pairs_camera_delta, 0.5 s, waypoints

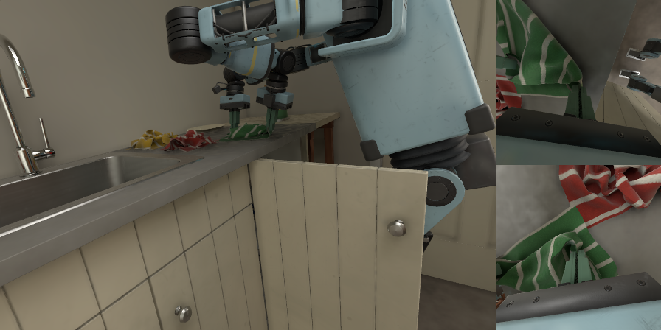R -51 -139 981, -1 100 7, -82 -5 57, 3. L 77 -131 878, -10 88 47, 82 34 -46, 2. Base. Camera 1064, -12 -96 -26

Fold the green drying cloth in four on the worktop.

R: position x=-1 y=+13 z=-1 rotation rx=+0.0 ry=+0.0 rz=+0.1 grip=-3 | L: position x=+0 y=+0 z=+0 rotation rx=+0.0 ry=+0.0 rz=+0.0 grip=-2 | base forward=+0 left=+0 turn_left=+0.0
